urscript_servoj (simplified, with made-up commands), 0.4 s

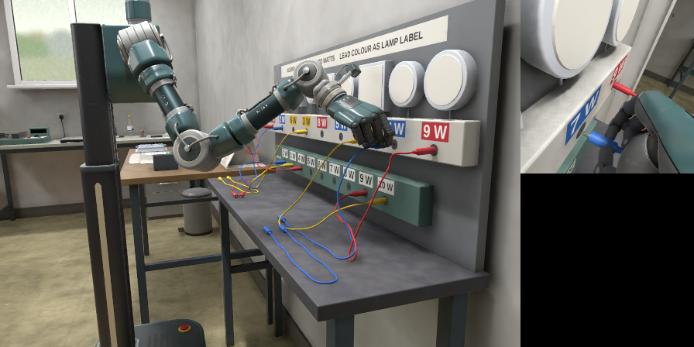R joints 21 27 23 95 -8 -80 58, 554 -549 985, 42 -6 -91, 17 -97 15, 1, tips 18 35 106, 19 56 108, 6 45 63, -10 43 56, -22 42 51. Torso joints 752. Base. Camera 122 -1269 1085, 22 96 -18, 97 -23 -3
servoj([0.3670, 0.4683, 0.4031, 1.6517, -0.1421, -1.3882, 1.0201])
rq_move(253)
set_thumb([0.018, 0.035, 0.106])
set_index([0.019, 0.056, 0.108])
set_middle([0.006, 0.045, 0.063])
set_ring([-0.010, 0.043, 0.056])
set_little([-0.022, 0.042, 0.051])
set_torso([0.752])
set_base([0.000, 0.000, 0.0000])

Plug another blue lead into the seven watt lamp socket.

servoj([0.3588, 0.4692, 0.4096, 1.6626, -0.1378, -1.3930, 1.0160])
rq_move(255)
set_thumb([0.020, 0.040, 0.103])
set_index([0.020, 0.049, 0.104])
set_little([-0.021, 0.041, 0.051])
set_base([0.000, 0.000, -0.0009])
